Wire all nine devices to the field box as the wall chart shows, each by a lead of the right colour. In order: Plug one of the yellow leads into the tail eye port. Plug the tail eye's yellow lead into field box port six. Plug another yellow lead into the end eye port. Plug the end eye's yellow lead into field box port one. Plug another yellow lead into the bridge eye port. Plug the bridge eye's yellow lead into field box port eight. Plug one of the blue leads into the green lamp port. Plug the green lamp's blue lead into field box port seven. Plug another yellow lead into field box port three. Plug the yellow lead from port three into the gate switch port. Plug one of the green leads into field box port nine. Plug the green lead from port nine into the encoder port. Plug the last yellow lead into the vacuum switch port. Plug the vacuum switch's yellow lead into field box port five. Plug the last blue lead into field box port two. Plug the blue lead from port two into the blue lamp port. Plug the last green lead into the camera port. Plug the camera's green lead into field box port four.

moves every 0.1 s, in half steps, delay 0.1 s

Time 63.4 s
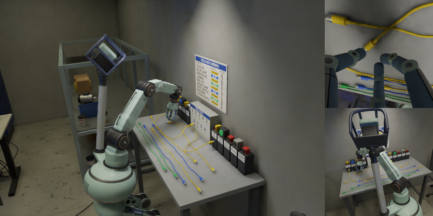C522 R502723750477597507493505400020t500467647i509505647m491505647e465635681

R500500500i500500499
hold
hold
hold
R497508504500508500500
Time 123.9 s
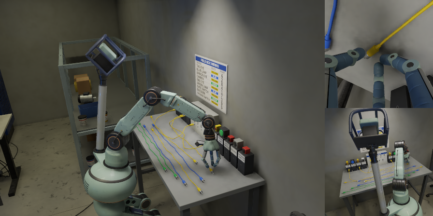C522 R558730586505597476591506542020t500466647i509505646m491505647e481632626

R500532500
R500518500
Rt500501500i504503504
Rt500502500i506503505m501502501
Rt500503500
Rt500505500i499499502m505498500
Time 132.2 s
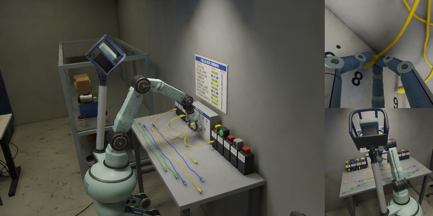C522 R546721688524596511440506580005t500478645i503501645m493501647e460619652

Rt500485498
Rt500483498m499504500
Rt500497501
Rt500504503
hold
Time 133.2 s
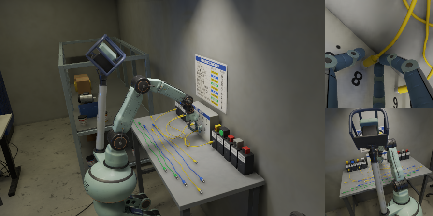C522 R546719688524596511440506580020t500466646i508505646m492505647e459618652

R479448475500510500500
R473444462500520500500
R467438447500528502500
R466438439500534502500
R471448429500536502500
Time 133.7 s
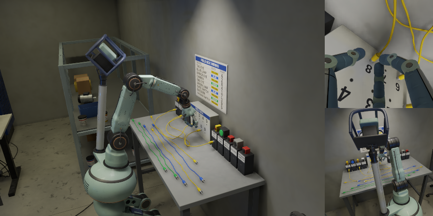C522 R538704676526596506457506590020t500466646i508505646m492505647e446612645

R478462422500536502500
R489482416500534502500
R497498407500536502500
R503508402498536502500
R506516400498536502500
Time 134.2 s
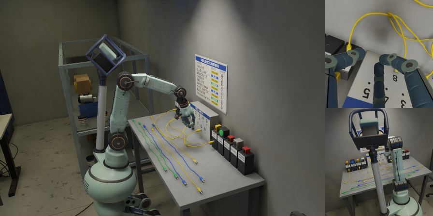C522 R536699653526597498489505599020t500466646i508505646m492505647e438609642

R508518400498536500500
R508518400500536500500
R508518398500536502500
R508518398498536502500
R508516400498534500500
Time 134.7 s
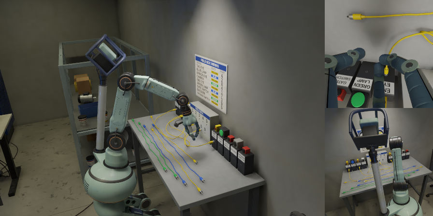C522 R537704625523597490523504597020t500466646i508505646m492505647e443610640

R508516398498536500500
R508518400498536502500
R508518398498536502500
R508520400498536500500
R507522402500534500500
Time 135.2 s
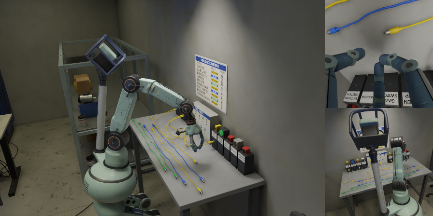C522 R539708597517597483554505584020t500466646i508505646m492505647e453613635

R507528404500536500500
R508534408498536500500
R508542414498534500500
R507546420498532500500
R504538440498524500500
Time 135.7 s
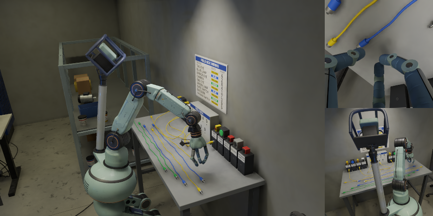C522 R541718573511597479578505563020t500466646i508505646m492505647e465620624

R503528460498516500500
R501514480498510500500
hold
R500500500500500500500
hold
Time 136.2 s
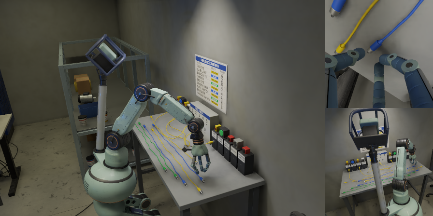C522 R541722567509597478583505556020t500466646i508505646m492505647e469622621

hold
R500518502
R501538504500498500500
R501548504
R502548502500498500500
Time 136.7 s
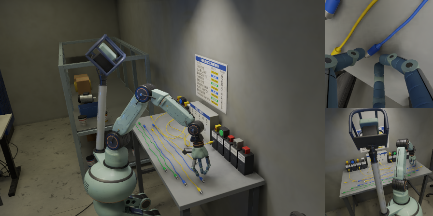C522 R541729568509597478582505557020t500466646i508505646m492505647e471624621

R500542502
R500532500
R500516500i502501501
Ri506504504
Rt500501501i509506506
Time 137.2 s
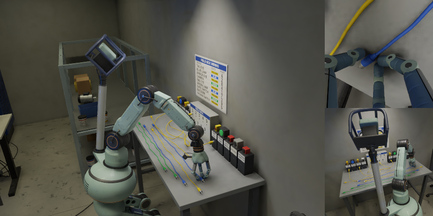C522 R541734568509597478582505557017t500466647i505503645m491505646e473626620

Rt500502501i510508506m500501501
Rt500504500i499500502m504498500
R500514498t500506500
Rm505497500
Rt500505500i499500502
Rt500506500
Rt500506500i499501501
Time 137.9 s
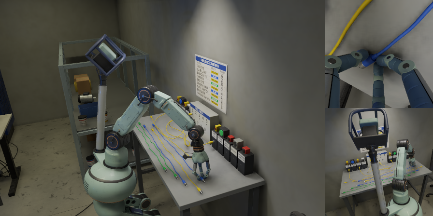C522 R542734568510597477582505557011t500472647i504501646m492503648e473625620

Rt500507497i493498496m510495494
Rt500518491i479490483m525487481
Rt500528484i468483469m536480466
Rt500529483i466482465m538480463
hold
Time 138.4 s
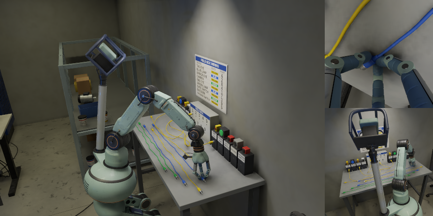C522 R542734568510597477582505558005t500478645i503500645m494502646e473626620

R494510499t500528484
R496492499
R498470500
R501448506t500525486i468483469m535482466
R502442514500496500500t500520490i474486477m530485475
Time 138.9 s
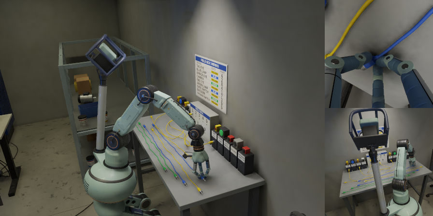C522 R542730568509597478582505557005t500478645i503501645m494502646e471624621

R503456521500486502500t500519491i474486479m529485477
R503472525500474502500m529485476
R502480533500468500500i474486478
R501482538500464500500
R500484542500464500500
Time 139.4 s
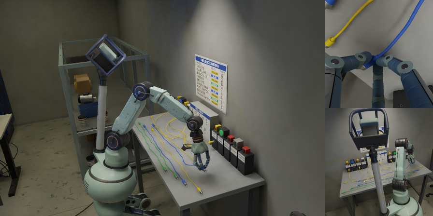C522 R542720575513597480568506573005t500478645i503500645m494502647e465619626

R500486542500464500500
R501484540500464500500
R502484543500464500500
R502486543500464500500
R503488541502464500500
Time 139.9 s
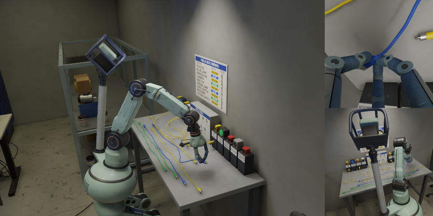C522 R543716587519597485540506591005t500478645i503500645m494502647e460616630

R503490541502466500500
R505494541500466500500
R506496541500464500500
R506500541500464500500
R507504539502464500500
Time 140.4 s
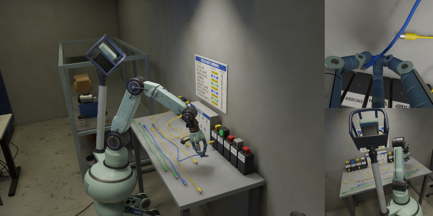C522 R544714599523597492507506600005t500478645i503500645m494502647e457615633

R509506540502464500500
R511510540500464500500
R511512540500466500500
R511514540500466500500
R511516540500464500500
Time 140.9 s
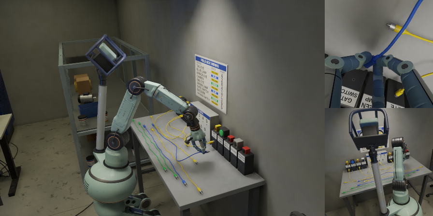C522 R547717610524597501474506596005t500478645i503500645m494502647e459616634

R513516536500464500500
R519516535502466498500
R533522537502474498500
R545526536500484500500
R549524529500492500500
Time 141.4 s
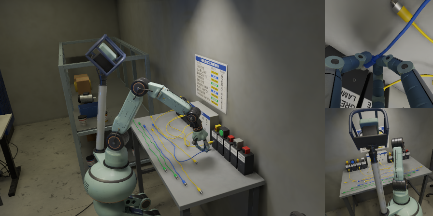C522 R553722620523597508447506585005t500478645i503500645m494502647e466620634

R542518520
R525510509
R508504503
hold
hold
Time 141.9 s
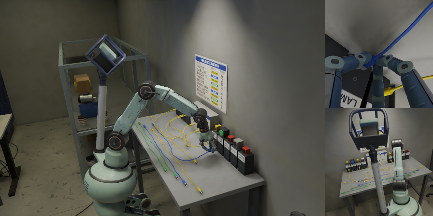C522 R560725624523597508446506584005t500478645i503500645m494502647e471623634

hold
R507490507
R515482512498498500500
R516484514
R517490510
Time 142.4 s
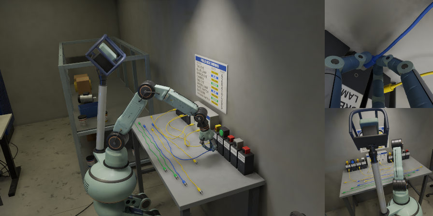C522 R562723625523597508445506583005t500478645i503500645m494502647e471623635

R511496506
hold
R500500500
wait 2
R502500500
R506500503
